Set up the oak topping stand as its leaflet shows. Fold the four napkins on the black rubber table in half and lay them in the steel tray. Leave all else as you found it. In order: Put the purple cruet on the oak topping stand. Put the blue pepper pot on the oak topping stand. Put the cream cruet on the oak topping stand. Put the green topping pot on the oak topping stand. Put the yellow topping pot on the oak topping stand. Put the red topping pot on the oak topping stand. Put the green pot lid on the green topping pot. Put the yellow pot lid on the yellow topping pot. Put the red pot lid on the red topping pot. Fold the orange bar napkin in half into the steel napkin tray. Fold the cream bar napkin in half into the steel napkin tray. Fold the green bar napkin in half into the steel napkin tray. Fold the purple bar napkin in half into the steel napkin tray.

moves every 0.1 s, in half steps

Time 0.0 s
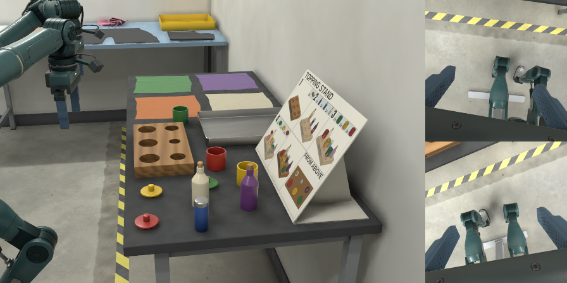C525 R407612529500600499502499400110e381568459 L390612609500600499502499400110e350568672

hold
B503502501
B510506503
B519513505
B528519508
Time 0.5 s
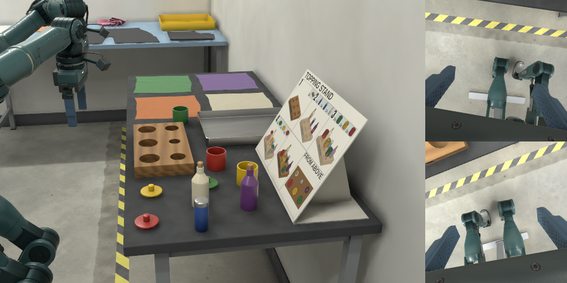C525 R412612533500600500503500400110e386568462 L394612613501600500503500400110e353568675

B537525510
B543529512
B549533514
B552535515
B553536515
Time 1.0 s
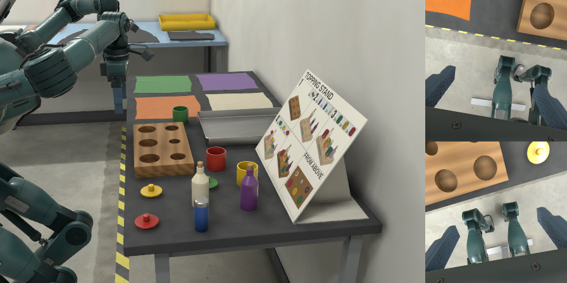C525 R438612556500600499508499400110e413568483 L416612636501600500508499400110e370568694

B553536515
B551534515
B547532514
B541528512
B535523510
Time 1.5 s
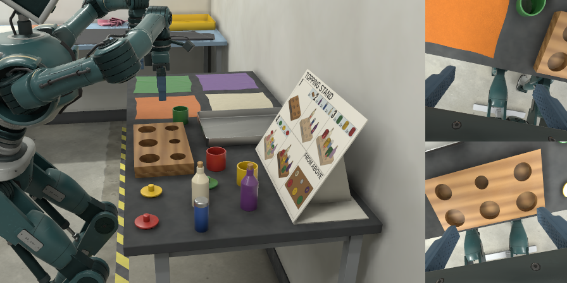C525 R460612579500600499513499401110e442568507 L435612658500600499513499401110e388568716

B527518507
B518512505
hold
hold
hold
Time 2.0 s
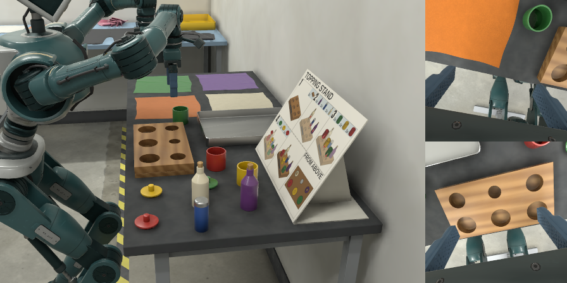C525 R467612587500600499515499401110e451568515 L441612665501600500514499401110e393568722

hold
hold
hold
hold
R511502482500502500465
R524504464500504500500
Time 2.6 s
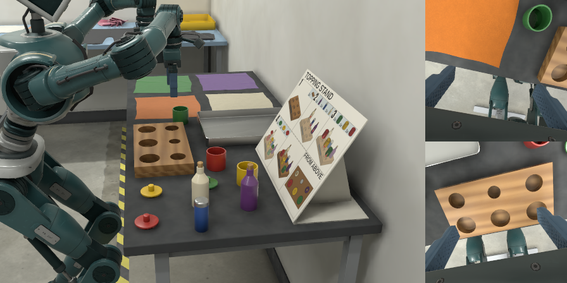C525 R468612586500600499514499401108e451569514 L441612665501600499514499401110e393568722

R536504445500508500500
R543506434500510500500
R550506424500510500500
R554506420500510500500
R555506417500510500500e478512458
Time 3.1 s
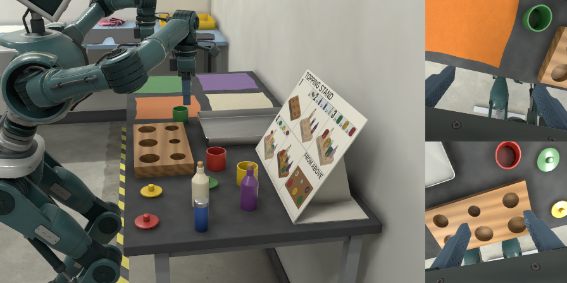C525 R480614568500600500506500400075e447574502 L441612665501600500514499401110e393568722

R555508417500510500500e478512461
R555506417500512500500e482512468
R555508417500512500500e484512474
R555508417499510499500
R555506417499510499500
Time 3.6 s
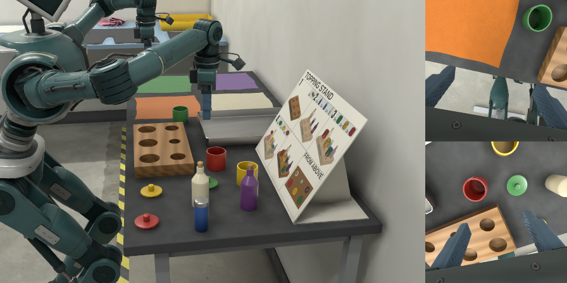C525 R495616545500600500496500400075e442577494 L441612665501600500514499401110e393568722

R555506417501512499500
R556508416501512499500
R556510416499510499500
R556512419499510499500
R553522422499512499500
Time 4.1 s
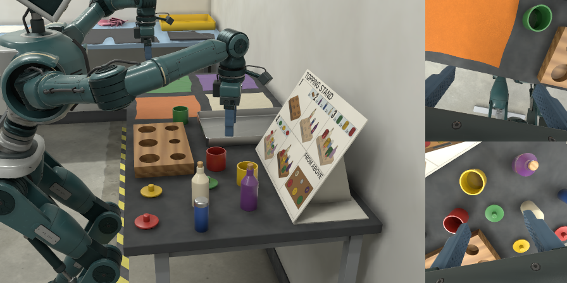C525 R509618523500600500486500401075e442580493 L441612665501600500514499401110e393568722

R550532424499512499500
R543540434499510499500
R533538448500508500500
R524530464
R517520477499504499500
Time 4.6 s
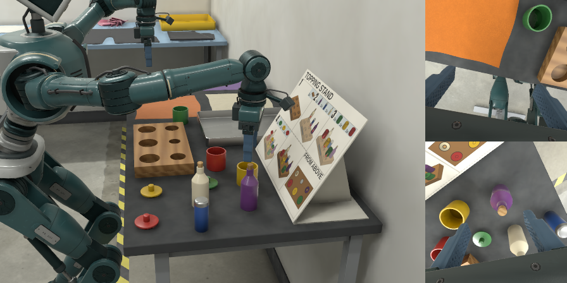C525 R519627507499600501478500403075e445583496 L441612665501600500514499401110e393568722

R509510489
R503504497
hold
hold
R499514499
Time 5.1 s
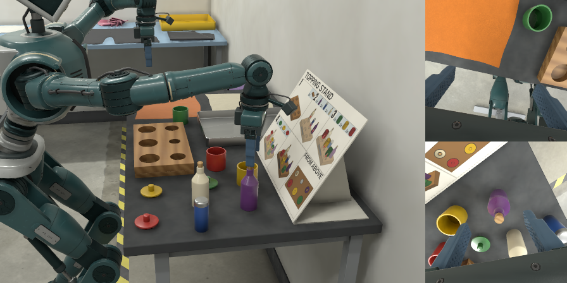C525 R520629505500600500476500403075e446584497 L441612665501600500514499401110e393568722

R496532498
R494554497
R496566496e493518487
R497574497
R499570499
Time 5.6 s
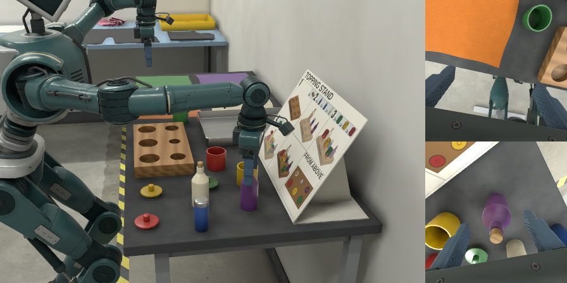C525 R519643504500600500476500403075e444589494 L441612665501600500514499401110e393568722

R500556500
R501536501501500499500
R500516503
hold
R500500500
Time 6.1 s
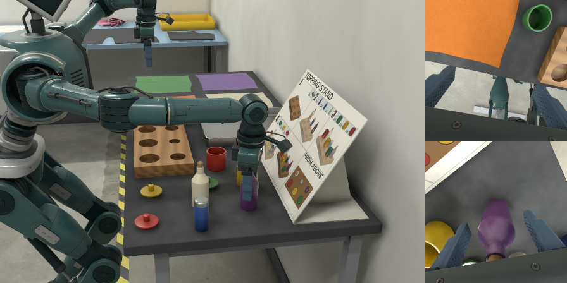C525 R519652504500600500477500403075e444592493 L441612665501600500514499401110e393568722

R500500500500500500460
R500500500500500500460
R500500500500500500460
R500500500500500500460
R500500500500500500460
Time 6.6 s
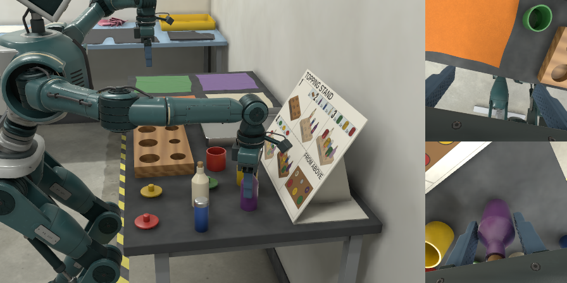C525 R519652504500600500477500403045e444592493 L441612665501600500514499401110e393568722

R500500500500500500460
R500500500500500500490
R500500500500500500490
R500500500500500500490
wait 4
R500478500500498500500
R500454500500496500500
R498430504500494500500
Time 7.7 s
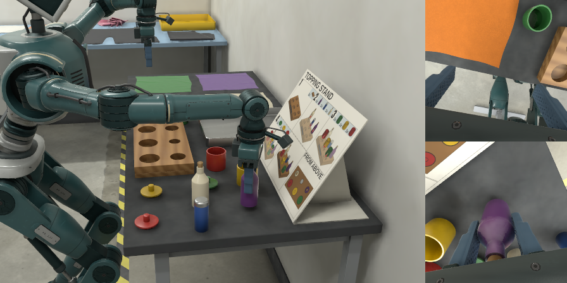C525 R519647504500600500478501402044e444591493 L441612665500600500514500401110e393568722

R491420511500494500500
R473424530499494501500
R457440550499492501500
R442464567500492500500
R436486575501492501500
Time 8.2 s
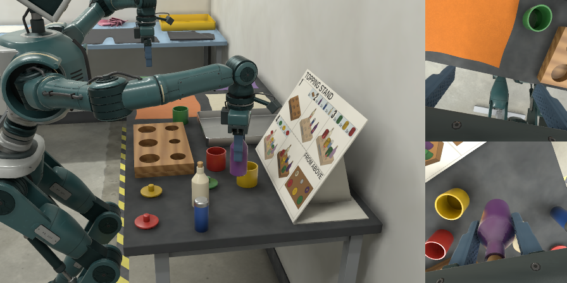C525 R512631512500600500484500401044e440584489 L441612665501600500514499401110e393568722

R433498578501492501500
R433500581501492501500
R433500581501492501500e492492494
R431502582500492503500
R431502582500492503500
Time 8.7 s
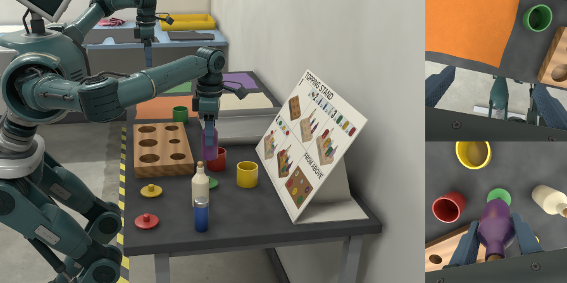C525 R493630536500600500492500400044e437583486 L441612665500600500514499401110e393568722

R433502581501490501500
R434508579501492501500
R436518575501492501500
R445530564501492501500
R457536548500494500500
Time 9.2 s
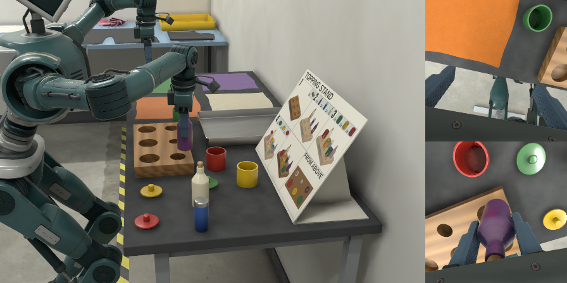C525 R476634556500600500500500400044e440584490 L441612665501600500514499401110e393568722

R470532533500496500500e511500512
R481526520
R493512510501498501500
hold
hold
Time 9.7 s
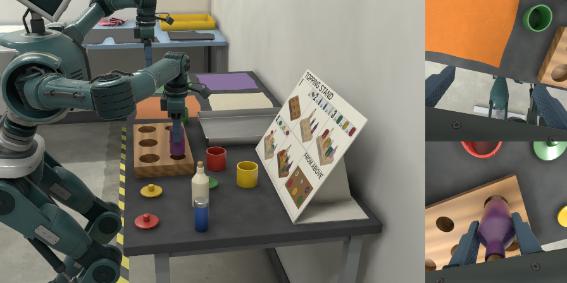C525 R472640561499600500502500400044e442584492 L441612665500600500514500401110e393568722

hold
R500500500
R500504500
R501508501
R501508501
R501510501
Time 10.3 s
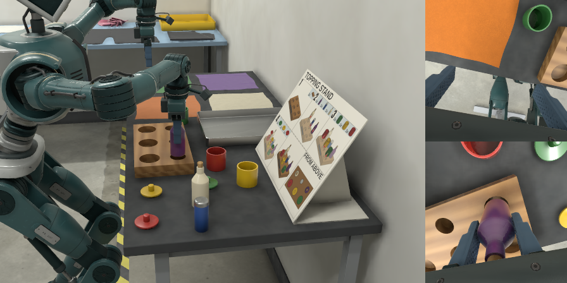C525 R472641561500600500502500400044e442585492 L441612665501600500514499401110e393568722

R501510501
R500510500
R500510500
R500510500
R500510500
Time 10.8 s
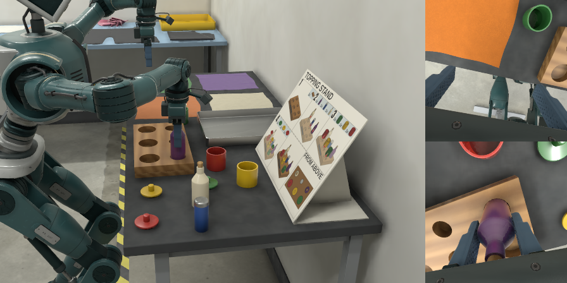C525 R472644561499600500502500400044e442586492 L441612665501600500514499401110e393568722

R500510500
R500510500
R500510500
R500510500
R500510500
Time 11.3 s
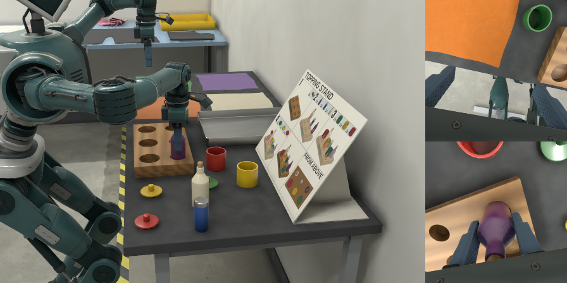C525 R472647561499600500502500400044e443587492 L441612665501600500514499401110e393568722

R500510500
R500510500
R500498500
hold
hold
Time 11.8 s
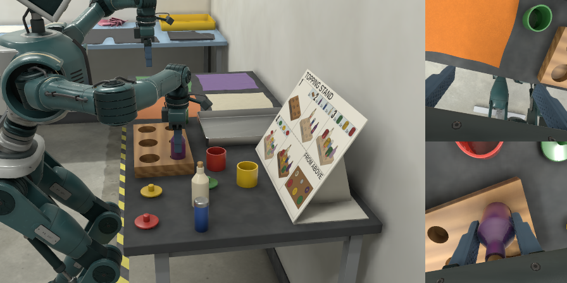C525 R472648561500600500502500400044e443588492 L441612665501600500514499401110e393568722

hold
hold
R500500500
hold
hold
R499502499500500500523
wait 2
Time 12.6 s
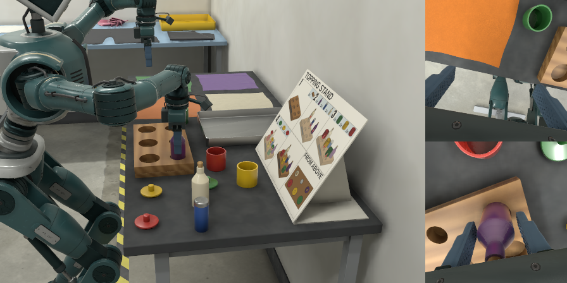C525 R472648561500600500502500400060e442588492 L441612665501600500514499401110e393568722

hold
hold
hold
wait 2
R500478500
R500454500
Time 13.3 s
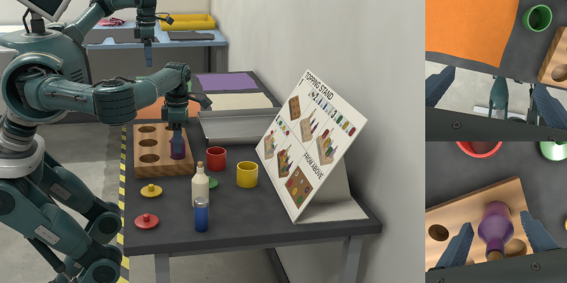C525 R472647561499600500502500400067e442588492 L441612665501600500514499401110e393568722

R500430500
R500418500
R503408489
R504412472500504500500
R511442441500508500500e467482470
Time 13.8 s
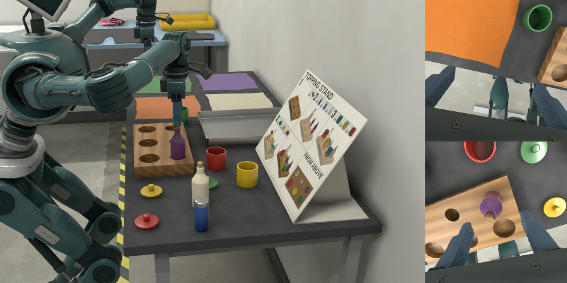C525 R473623557500600501500501400067e440580491 L441612665501600500514499401110e393568722

R518478413500510500500
R523498398500512500500
R523502398497514500500
R523504398497514500500
R523504398500512500500
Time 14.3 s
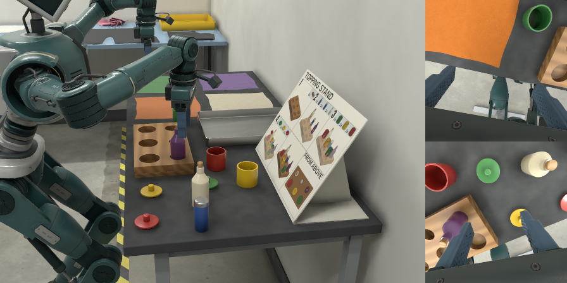C525 R479623530500600500488500401067e428584479 L441612665501600499514499401110e393568722

R523504398500512500500
R522502396499512499500
R522502396499514499500e465506480
R524504396499514499500
R524502396499512499500
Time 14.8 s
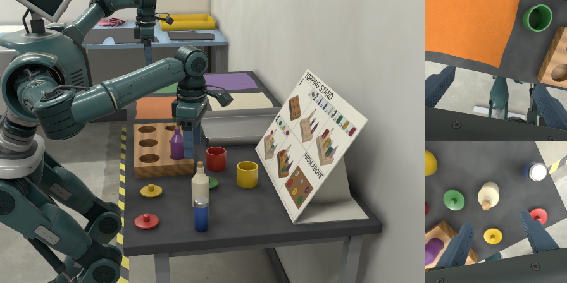C525 R485623502500600500477500403067e418587473 L441612665501600499514499401110e393568722

R523506398500512500500
R521518402500514500500
R519532414499512499500
R514552447
R507564478
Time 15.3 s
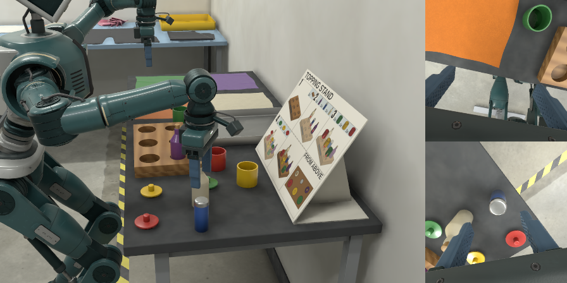C525 R489630481500600501468501405067e416590471 L441612665501600500514499401110e393568722

R502556496497502500500
R500538500
R500518503500500500500
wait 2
R500500500
R501502499
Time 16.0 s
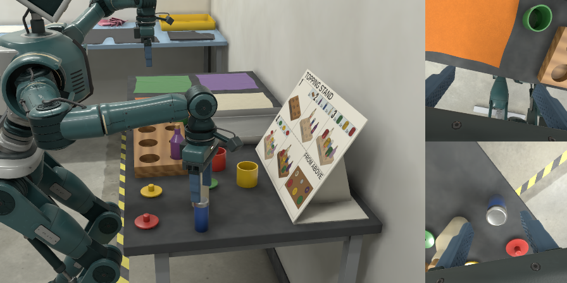C525 R489639481500600500468500405067e415592471 L441612665501600500514499401110e393568722

R501510499
R501522499
R499536499
R499544499
R500548497
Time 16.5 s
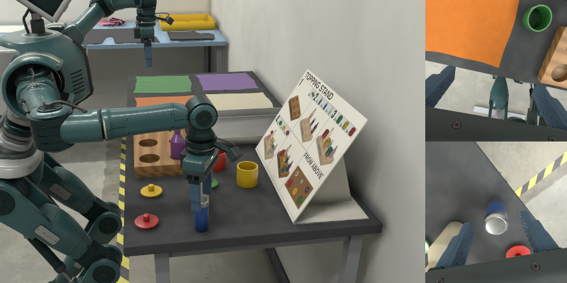C525 R489646481500600500468500405067e414593470 L441612665501600500514499401110e393568722

R501548499501500499500
R500538500
R500524500
hold
hold
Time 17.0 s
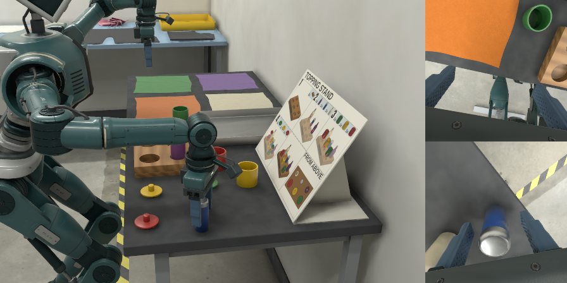C525 R489655480500600500468500405067e414595470 L441612665501600500514499401110e393568722

R500500500
R500500500500500500460
R500500500500500500460
R500500500500500500460
R500500500500500500460
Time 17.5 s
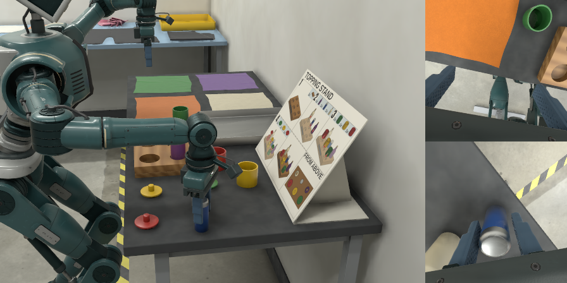C525 R489655480500600500468500405039e414595470 L441612665501600500514499401110e393568722

R500500500500500500460
R500500500500500500466
hold
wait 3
R500480500e500488503
R500456500
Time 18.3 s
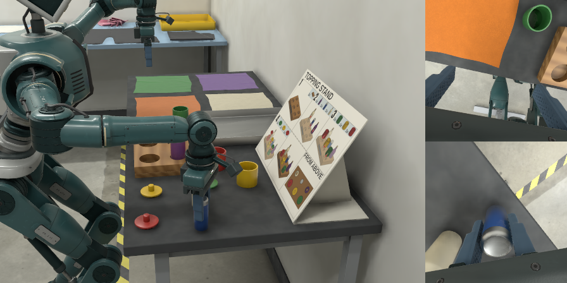C525 R489652480500600500468500405034e414594470 L441612665501600500514500401110e393568722

R500432500
R499418501
R500406500
R500402503
R498402513499498501500
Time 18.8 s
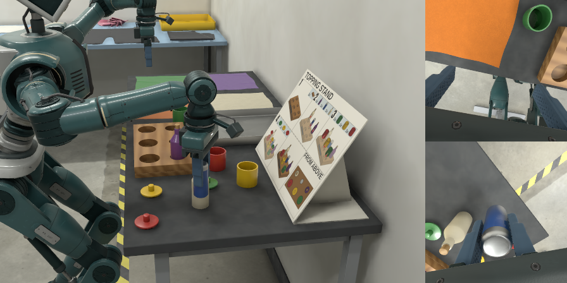C525 R489628481501600501468501405034e415590471 L441612665501600500514500401110e393568722

R495408527499496501500
R489428553500492500500
R484452577500488500500
R480478591499488501500
R480492597501488501500e510486507
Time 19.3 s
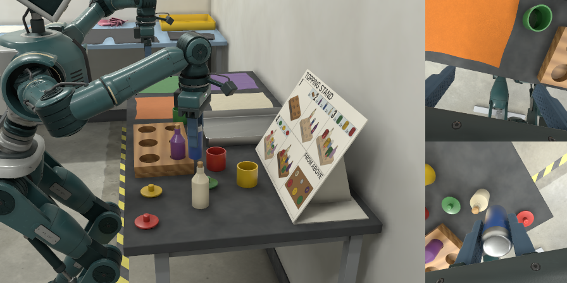C525 R485614499500600499476499403034e419586473 L441612665501600500514500401110e393568722

R480500600501488501500
R480500600501488501500
R480502600501486501500
R480500600500486500500
R480500600500488500500
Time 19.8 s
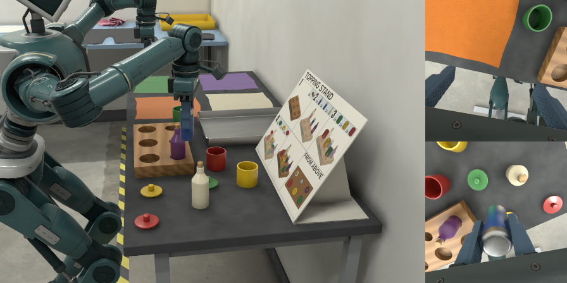C525 R480614526500600499488499401034e425582478 L441612665501600500514500401110e393568722

R480500600501488501500
R480500600501488501500e538476536
R480500597500488500500
R480498597500488500500
R482500598501488501500
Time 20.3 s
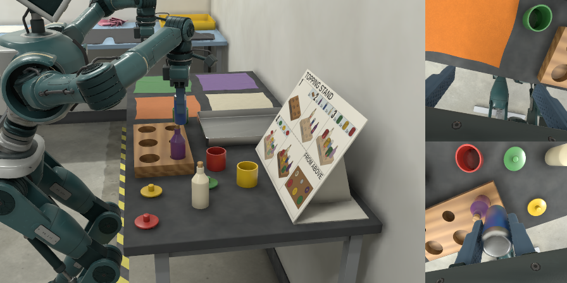C525 R475614553500600499499499400034e437577488 L441612665501600500514500401110e393568722

R482500598501486501500
R482500598501486499500
R480502600501488499500e540478567
R480508597501488501500e537480570
R482526590501490501500
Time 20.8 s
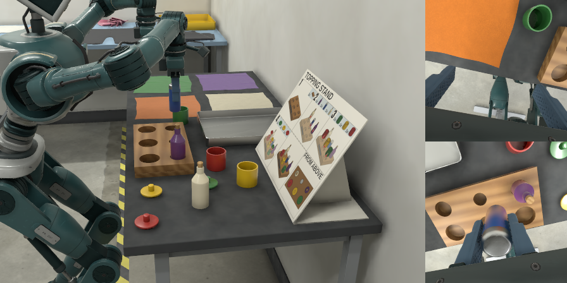C525 R470616579500600500511500401034e448572506 L441612665501600500514500401110e393568722

R485550573500492500500
R491574549
R496588525
R498586507
R500572500
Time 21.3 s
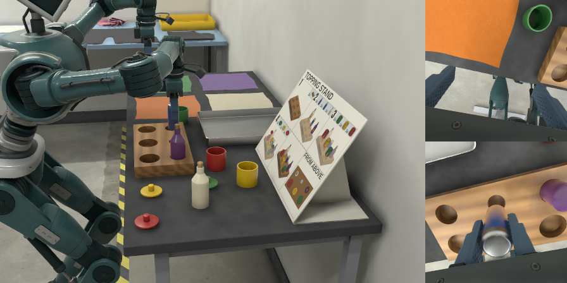C525 R468636588500600500514500401034e454580515 L441612665501600500514500401110e393568722

R500554500
R500536500e501510499
R500516500
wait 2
R500500500
R501502499
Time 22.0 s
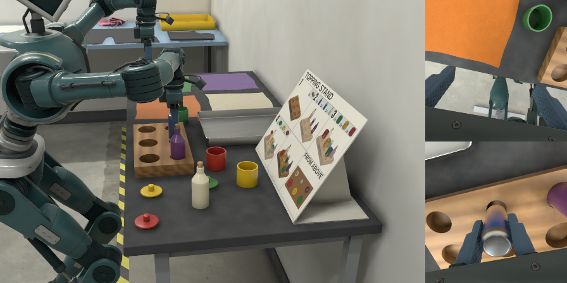C525 R468643588500600500514500401034e455583514 L441612665501600500514499401110e393568722

R501506499
R503508500
R503510500
R503512500
R501512499
